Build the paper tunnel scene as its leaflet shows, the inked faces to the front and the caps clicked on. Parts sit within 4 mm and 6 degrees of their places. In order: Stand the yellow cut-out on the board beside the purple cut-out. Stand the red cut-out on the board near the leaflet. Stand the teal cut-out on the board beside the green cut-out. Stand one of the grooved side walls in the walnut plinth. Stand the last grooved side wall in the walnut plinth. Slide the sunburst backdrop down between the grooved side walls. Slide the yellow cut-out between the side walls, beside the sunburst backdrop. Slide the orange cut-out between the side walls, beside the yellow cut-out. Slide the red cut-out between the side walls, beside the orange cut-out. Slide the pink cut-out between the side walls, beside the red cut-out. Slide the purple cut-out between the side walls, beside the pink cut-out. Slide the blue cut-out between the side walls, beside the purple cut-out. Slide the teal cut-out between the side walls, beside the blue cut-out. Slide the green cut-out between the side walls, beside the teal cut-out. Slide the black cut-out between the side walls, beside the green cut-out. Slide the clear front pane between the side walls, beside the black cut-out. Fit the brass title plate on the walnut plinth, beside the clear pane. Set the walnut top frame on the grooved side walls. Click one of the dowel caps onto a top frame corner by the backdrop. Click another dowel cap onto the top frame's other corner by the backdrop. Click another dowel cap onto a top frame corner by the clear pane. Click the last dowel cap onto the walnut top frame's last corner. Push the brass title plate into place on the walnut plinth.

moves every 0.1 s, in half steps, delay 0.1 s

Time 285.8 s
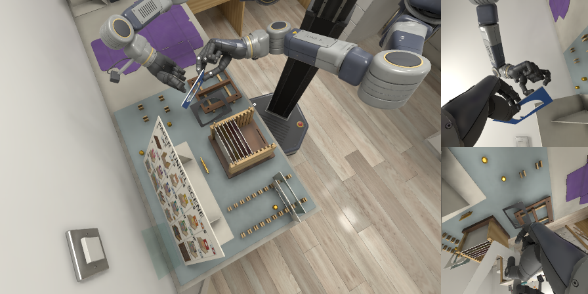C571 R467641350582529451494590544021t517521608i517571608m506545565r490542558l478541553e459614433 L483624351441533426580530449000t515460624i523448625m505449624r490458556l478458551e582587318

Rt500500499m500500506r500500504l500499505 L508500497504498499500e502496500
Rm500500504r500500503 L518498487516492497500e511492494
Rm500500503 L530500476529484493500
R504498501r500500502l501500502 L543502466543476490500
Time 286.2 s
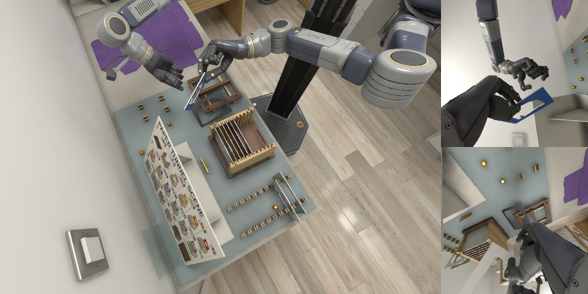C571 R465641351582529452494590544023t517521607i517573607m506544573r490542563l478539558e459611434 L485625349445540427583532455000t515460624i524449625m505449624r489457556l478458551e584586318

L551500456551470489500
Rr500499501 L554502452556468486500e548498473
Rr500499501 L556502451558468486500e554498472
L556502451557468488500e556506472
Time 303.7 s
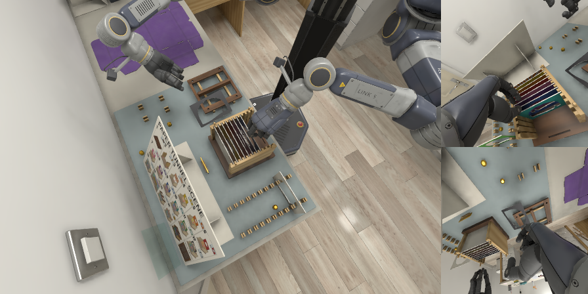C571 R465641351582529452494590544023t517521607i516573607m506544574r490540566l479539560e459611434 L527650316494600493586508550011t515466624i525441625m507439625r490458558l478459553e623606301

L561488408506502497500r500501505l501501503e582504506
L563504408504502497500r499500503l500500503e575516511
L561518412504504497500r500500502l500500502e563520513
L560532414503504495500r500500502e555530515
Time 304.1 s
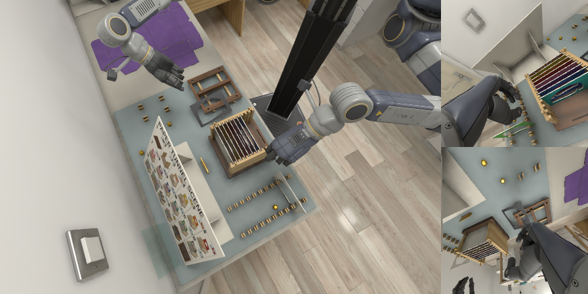C571 R466641351582529452494590544023t517521607i516573607m506544574r490540566l479539560e459611434 L540649297497600497587505548015t515468624i524438625m507438625r490459563l478460557e641606302

L556542417503502495500e545534514
L551550424502502498500r500501501l501500501e531534513
L545552435502502498500r500501501e526530512
L534540451502502498500
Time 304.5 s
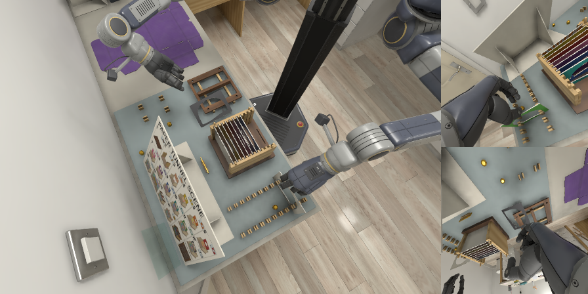C571 R466641351582529452494590544023t517521607i516573607m506544574r490540566l479539560e459611434 L551659279499600499588501547015t515468624i524438625m507438625r490459565l479461559e651613305

L523528469
L514514485
hold
hold
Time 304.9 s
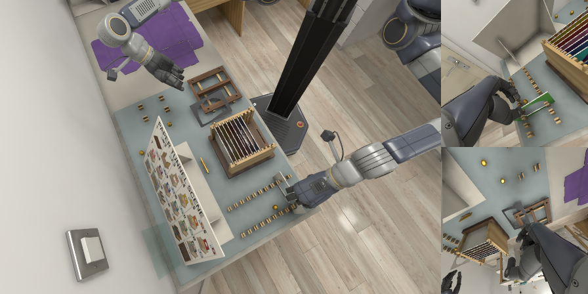C571 R466641351582529452494590544023t517521607i516573607m506544574r490540566l479539560e459611434 L555664273500600500589500546015t515468624i524438625m507438625r490460566l479461559e654617307

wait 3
L500498502
hold
L500500502
hold
hold
L502514502
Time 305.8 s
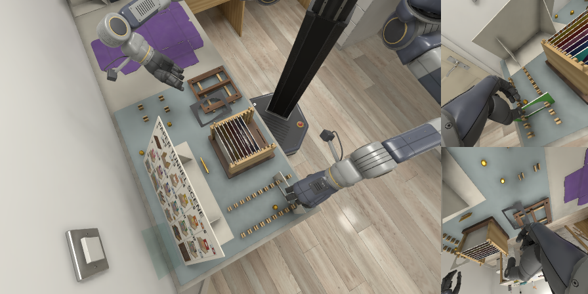C571 R466641351582529452494590544023t517521607i516573607m506544574r490540566l479539560e459611434 L555664273500600500589500546015t515468624i524438625m507438625r490460566l479461559e653617307

L504528501
L504532501
L502528502
L502524502
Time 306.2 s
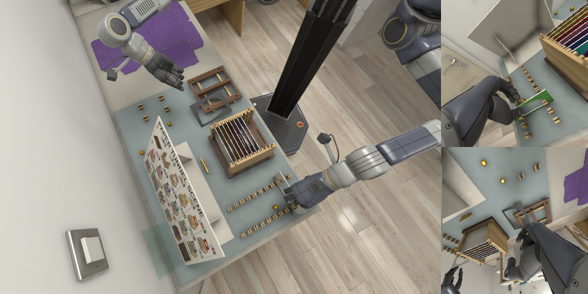C571 R466641351582529452494590544023t517521607i516573607m506544574r490540566l479539560e459611434 L555670273500600500589500546015t515468624i524438625m507438625r490460566l479461559e653620307

L501522504
L502512502
hold
hold
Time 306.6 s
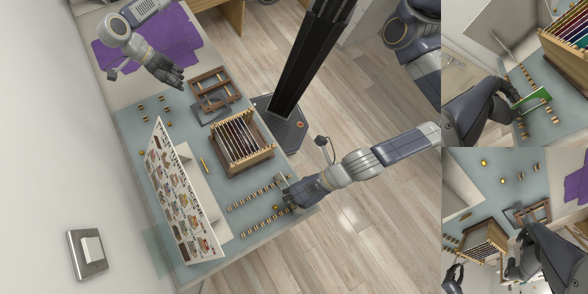C571 R466641351582529452494590544023t517521607i516573607m506544574r490540566l479539560e459611434 L555674273500600500589500546015t515468624i524438625m507438625r490460566l479461559e653623308

hold
Lt500496500i500504500m500505500
hold
Li500504500m500505500
Lt500497500i500504500m500505500
Lt500497500i500504500m500505500
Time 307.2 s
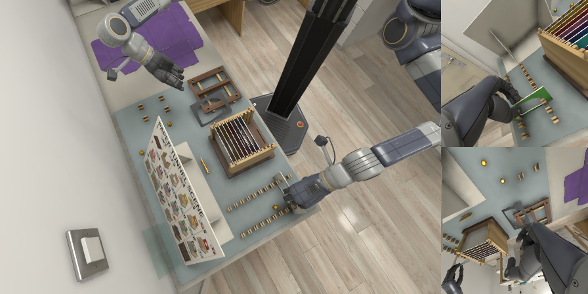C571 R466641351582529452494590544023t517521607i516573607m506544574r490540566l479539560e459611434 L555674273500600500589500546007t515465624i524442625m507443625r490460566l479461559e653623308

Lt500497500i500505500m500505500
Lt500497500i500505500
Lt499500500i500501500m500501500
Lt501491497i499503498m499504497r500500499l500500499
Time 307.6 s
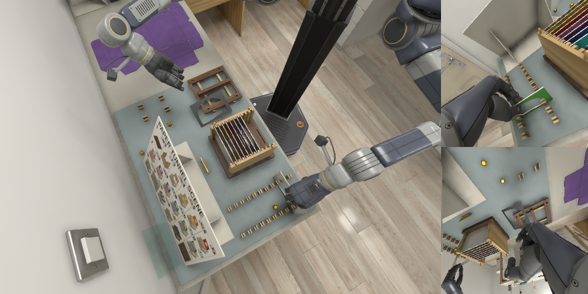C571 R466641351582529452494590544023t517521607i516573607m506544574r490540566l479539560e459611434 L555674273500600500589500546000t515463624i524447626m507448626r490460566l479461559e653623308

Lt502481492i498507496m499508495r500500497l500500497
Lt503476489i497510495m499511493
Lt503478490m499511494r500500497l501500497
Lr500500497
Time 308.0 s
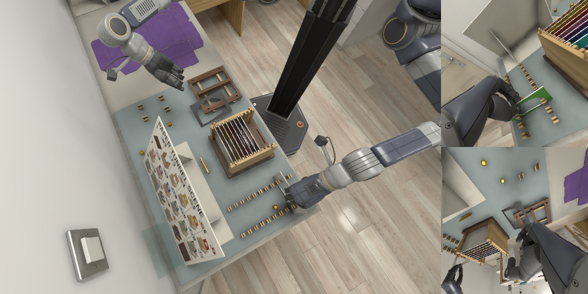C571 R466641351582529452494590544023t517521607i516573607m506544574r490540566l479539560e459611434 L555674273500600500589500546000t515460623i523448624m507448625r490460563l479461557e653623308

Ll501499498
Lr500500497l500500498
hold
Lr500499497l500500498
L502490502
